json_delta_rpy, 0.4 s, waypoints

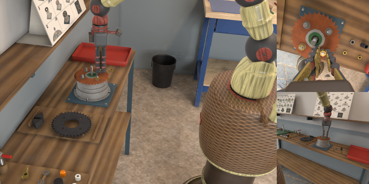R 660 -46 125, 1 0 -100, 33 -95 0, 16. Base. Camera 373 1166 800, 7 -84 -54, -99 -12 6

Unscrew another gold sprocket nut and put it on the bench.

{"arm": {"position": {"x": -0.4, "y": 0.6, "z": -0.1}, "rotation": {"roll": -0.2, "pitch": -0.1, "yaw": 51.8}, "grip": 0.08}}
